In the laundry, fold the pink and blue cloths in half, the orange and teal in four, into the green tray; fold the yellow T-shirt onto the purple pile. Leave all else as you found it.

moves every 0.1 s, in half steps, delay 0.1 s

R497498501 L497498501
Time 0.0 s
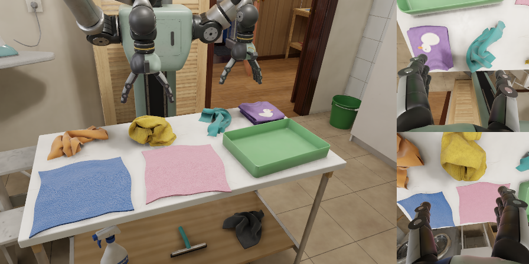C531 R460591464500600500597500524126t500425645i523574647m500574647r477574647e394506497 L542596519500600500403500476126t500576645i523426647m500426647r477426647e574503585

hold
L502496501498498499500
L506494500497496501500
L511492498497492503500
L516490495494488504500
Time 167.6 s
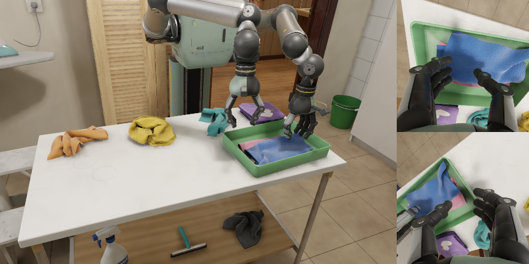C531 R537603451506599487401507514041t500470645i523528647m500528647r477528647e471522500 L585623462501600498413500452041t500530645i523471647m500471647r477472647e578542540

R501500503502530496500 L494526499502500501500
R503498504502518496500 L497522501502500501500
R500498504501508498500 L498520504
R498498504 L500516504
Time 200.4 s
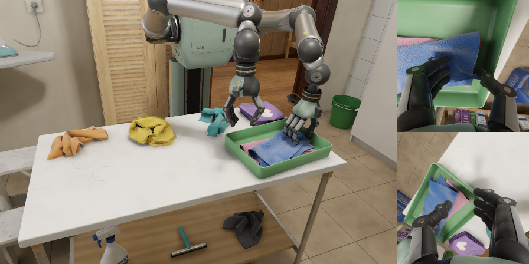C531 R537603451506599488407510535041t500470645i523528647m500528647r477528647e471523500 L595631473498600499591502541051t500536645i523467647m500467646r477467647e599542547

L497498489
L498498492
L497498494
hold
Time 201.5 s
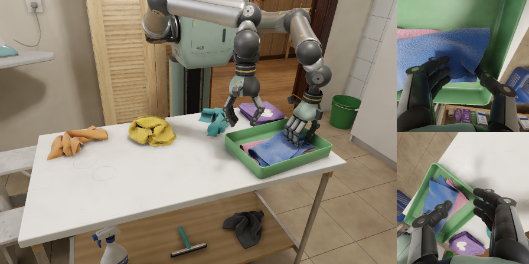C531 R537603451506599488407510535041t500470645i523528647m500528647r477528647e471523500 L594631469498600499591502541050t500535645i523467647m500467646r477467647e594544544

hold
L505490507
L509482509
L507472508
L502464505
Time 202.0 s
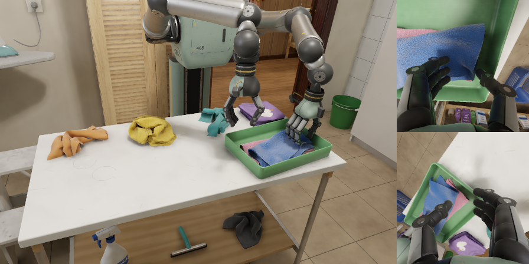C531 R537603451506599488407510535041t500470645i523528647m500528647r477528647e471523500 L595629470498600499591502541050t500535645i523467647m500467646r477467647e595542545

L500458504
L497460505
L498464504
L498474504e481486497
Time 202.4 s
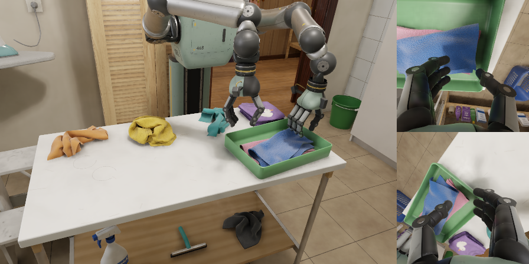C531 R537603451506599488407510535041t500470645i523528647m500528647r477528647e471523500 L595620470499600499591502541050t500535645i523467647m500467646r477467647e594538546

L500486504
hold
hold
R491498516e495488504 L491482516500508500500
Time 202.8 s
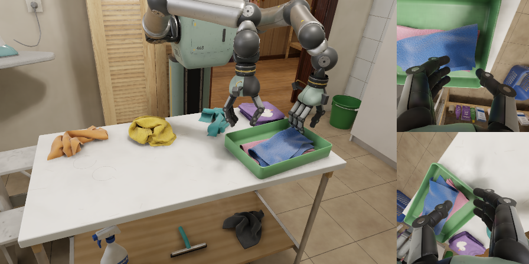C531 R537603451506599488407510535041t500470645i523528647m500528647r477528647e471523500 L596618470498600499591502541050t500535645i523467647m500467646r477467647e593535546

R483498532502500501500e485478508 L480462528500516500500
R473496551504500502500 L470440543501522498500t500499500i500501500e513444530
R467496562505498503500 L463434553501526498500m500501500r500501500e510430537
R466498563505498503500 L461448556501530498500e513440539
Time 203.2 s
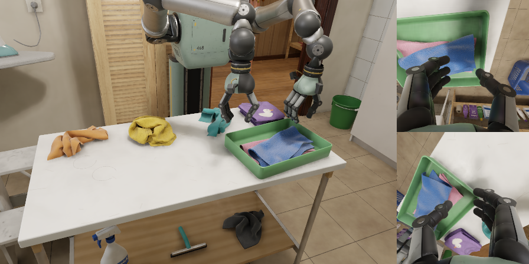C531 R533603459505599489407508535041t500470645i523528647m500528647r477528647e466519501 L591608476499600500596501528050t500535645i523467647m500467646r477467647e596527551

R470500561505498503500e467486507 L461470556501532498500e518460535
R471500559e468478513 L461488556500532500500e521474529
R471502559504500502500e468484510 L459494555502532501500
R471504559504500502500 L458496557500532500500
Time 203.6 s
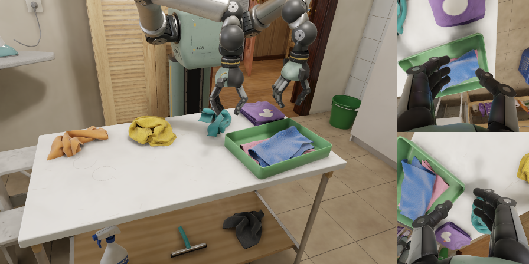C531 R527603470504600492406506534041t500470645i523528647m500528647r477528647e457515502 L583603487500600500600500507049t500534645i523467647m500468646r477468647e601516560

R471504559 L458498557500534500500
R472508560504498502500 L458498557502534501500
R473510558 L456498556502532501500
R474512557504500502500 L456498556499532502500
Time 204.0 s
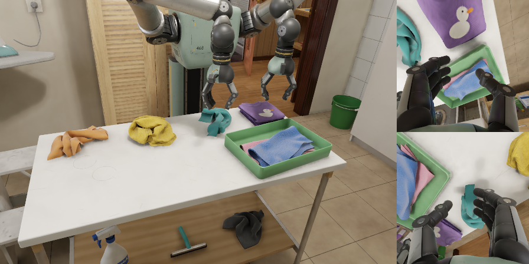C531 R520605485502600494406504533041t500470645i523528647m500528647r477528647e449515503 L573603501500600500598500478049t500534645i523467647m500468646r477468647e605512566

R472512556 L455500558499534502500e508486518
R474514557504500500500 L456500560500534500500
R474516557504500500500 L454496560500534500500
R474520557504500502500e487504500 L453498559502534501500
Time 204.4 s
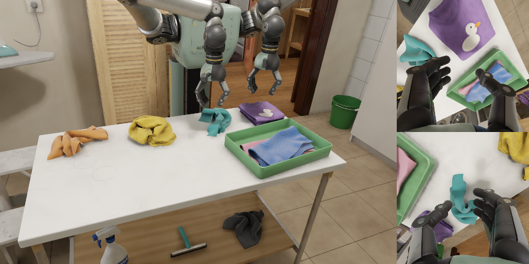C531 R514608497502600496406503534041t500470645i523528647m500528647r477528647e443516503 L563603514500600500589500454049t500534645i523467647m500468646r477468647e608509571

R478520554504500502500 L454498557502532501500
R478522554504498502500 L453498561500532500500
R479522552 L452498560500534500500
R479524552504500502500 L451500562502534501500e488486505
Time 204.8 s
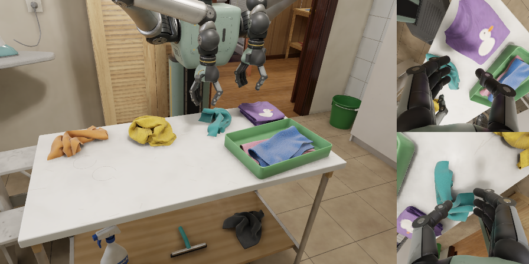C531 R509614508501600498406502533041t500470645i523528647m500528647r477528647e439517503 L553602526500600500575499433049t500534645i523467647m500468646r477468647e608507573

R478526549 L452500560502532501500
R484520539 L460498549500526500500
R488514530 L469498536500520500500
R496508516502500501500 L485498519
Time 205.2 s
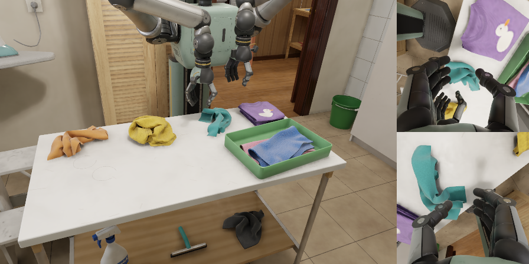C531 R505618517500600499406501533041t500470645i523528647m500528647r477528647e439519502 L544603537501600500559500419049t500534645i523467647m500468646r477468647e605504574

hold
R501498503
hold
hold
